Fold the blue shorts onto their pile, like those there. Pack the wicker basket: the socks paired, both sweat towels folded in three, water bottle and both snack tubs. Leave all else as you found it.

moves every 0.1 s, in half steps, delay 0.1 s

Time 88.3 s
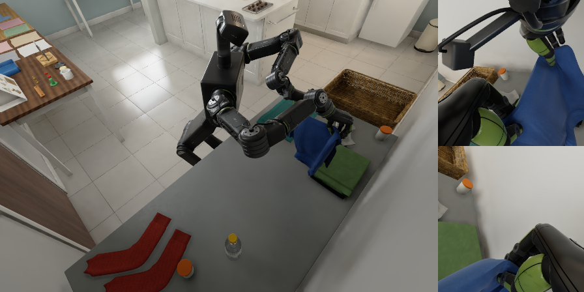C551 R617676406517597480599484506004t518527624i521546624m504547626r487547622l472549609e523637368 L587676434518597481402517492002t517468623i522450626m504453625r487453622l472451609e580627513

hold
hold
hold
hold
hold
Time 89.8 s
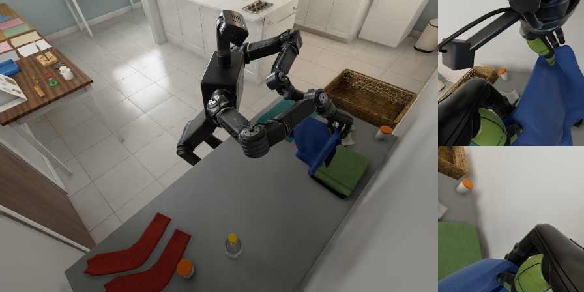C551 R617676406517597480599484506004t518527624i521546624m504547626r487547622l472549609e523637368 L587676434518597481402517492002t517468623i522450626m504453625r487453622l472451609e580627513

hold
hold
hold
hold
hold
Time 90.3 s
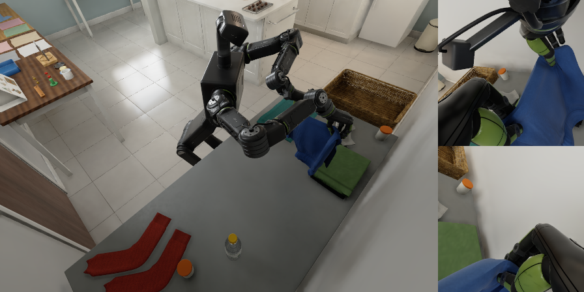C551 R617676406517597480599484506004t518527624i521546624m504547626r487547622l472549609e523637368 L587676434518597481402517492002t517468623i522450626m504453625r487453622l472451609e580627513

hold
hold
hold
hold
hold
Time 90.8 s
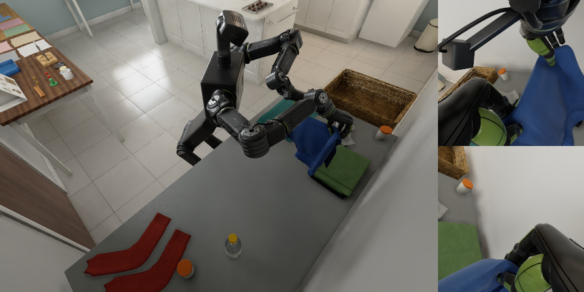C551 R617676406517597480599484506004t518527624i521546624m504547626r487547622l472549609e523637368 L587676434518597481402517492002t517468623i522450626m504453625r487453622l472451609e580627513

hold
hold
hold
hold
hold
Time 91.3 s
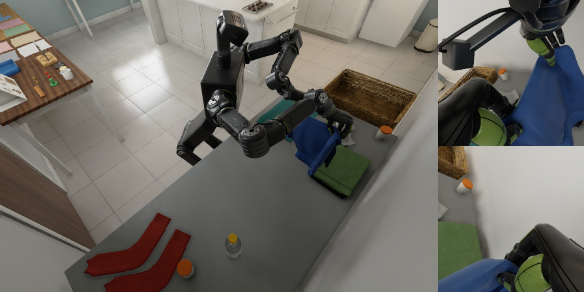C551 R617676406517597480599484506004t518527624i521546624m504547626r487547622l472549609e523637368 L587676434518597481402517492002t517468623i522450626m504453625r487453622l472451609e580627513

hold
hold
hold
hold
R500494494 L499496499497502500500
